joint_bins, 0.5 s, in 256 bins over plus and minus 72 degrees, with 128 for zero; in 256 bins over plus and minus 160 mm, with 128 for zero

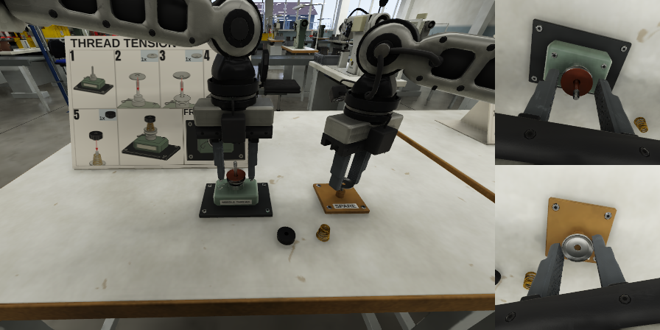R joints 105 29 -89 91 -76 99 -151, 455 -102 49, 0 0 -100, 57 -82 0, 34. L joints 132 25 -118 99 127 -80 73, 415 92 70, 0 0 -100, 21 -98 0, 42. Torso joints 236. Base. Head 11 33. Camera 127 17 278, 82 16 -55, 19 -98 0

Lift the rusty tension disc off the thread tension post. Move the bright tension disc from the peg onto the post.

128 128 128 128 128 128 128 68 129 128 129 127 129 125 127 68 128 128 128 128 128 128
